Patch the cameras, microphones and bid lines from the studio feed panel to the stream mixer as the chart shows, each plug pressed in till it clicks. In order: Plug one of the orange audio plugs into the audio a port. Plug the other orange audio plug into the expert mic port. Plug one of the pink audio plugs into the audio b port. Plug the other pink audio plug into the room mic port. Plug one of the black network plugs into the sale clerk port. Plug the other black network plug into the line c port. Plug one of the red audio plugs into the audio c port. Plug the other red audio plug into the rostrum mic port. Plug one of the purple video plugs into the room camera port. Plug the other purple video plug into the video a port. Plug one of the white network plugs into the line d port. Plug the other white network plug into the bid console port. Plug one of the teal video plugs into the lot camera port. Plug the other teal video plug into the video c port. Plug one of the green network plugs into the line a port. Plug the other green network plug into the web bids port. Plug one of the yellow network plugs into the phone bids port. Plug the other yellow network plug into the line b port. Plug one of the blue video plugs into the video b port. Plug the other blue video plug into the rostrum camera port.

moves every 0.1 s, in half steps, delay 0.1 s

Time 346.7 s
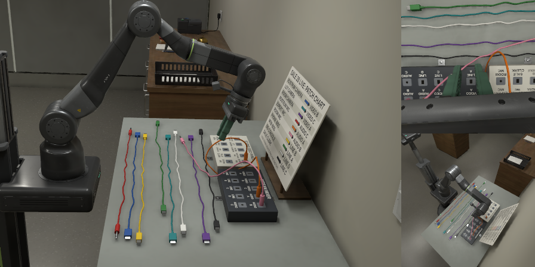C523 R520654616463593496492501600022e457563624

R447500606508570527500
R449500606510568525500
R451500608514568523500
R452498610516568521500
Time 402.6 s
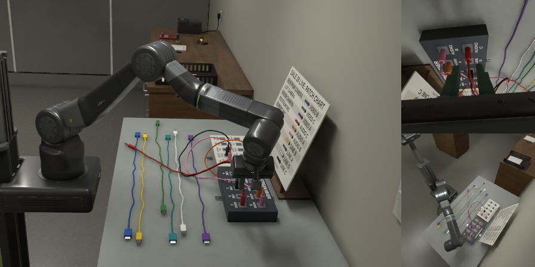C523 R540665557497589545400501493025e469583579

R473436512450524500500
R454466540458538502500
R440492565463548505500
R431510582467554507500
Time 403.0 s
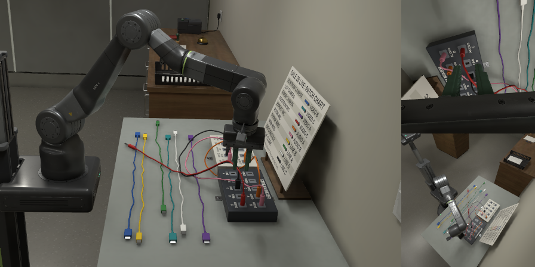C523 R533654561502599512401500515022e457565594

R426518590471558510500
R422520594475560512500
R420518594477560514500
R418518593478560518500
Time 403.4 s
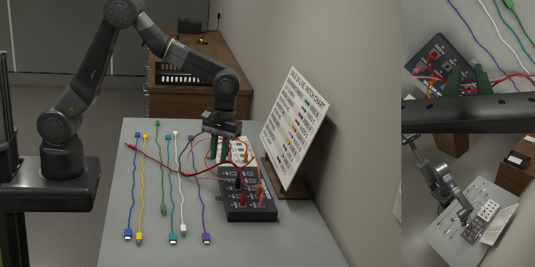C523 R517658581495599491417500555022e444555609

R418518593480560520500
R418518595482560523500
R417518599486562525500
R417518601490562527500
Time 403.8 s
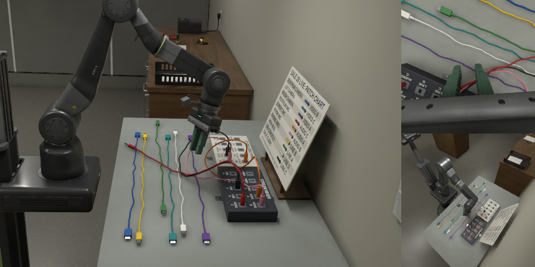C523 R500662601474595483449501586022e440552619

R415518601491562529500
R417518603495562530500
R419516605499562530500
R419516607503562530500
